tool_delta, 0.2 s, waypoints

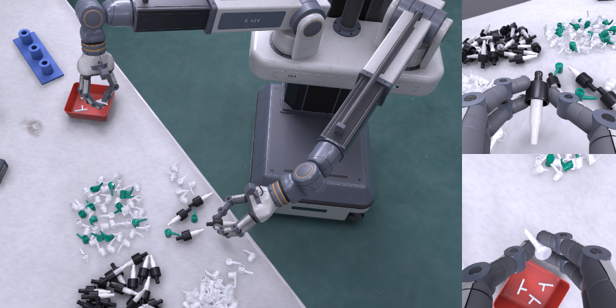R -304 1052 841, -2 93 -36, -85 -20 -49, 3, tips 0 -11 144, 12 6 145, -12 12 147. L 26 1111 521, -86 45 -26, -20 19 96, 16, tips 0 16 145, 12 -17 146, -12 -17 146. Camera 1208, 4 84 54, 100 -5 0

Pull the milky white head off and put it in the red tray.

R442501498490491500497t500523487i500489495m500476488 L486500501504488496485t500467481i500527487m500529486
